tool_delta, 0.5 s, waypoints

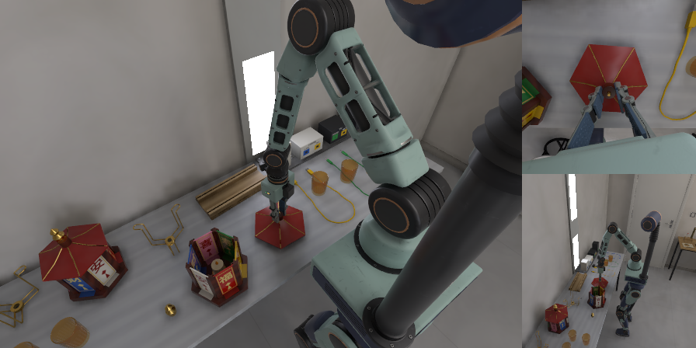R 11 797 589, 0 100 0, 66 0 75, 27. Base. Camera 873, -5 71 70, 100 7 0

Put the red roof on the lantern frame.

R502471350500499498473 B500500500
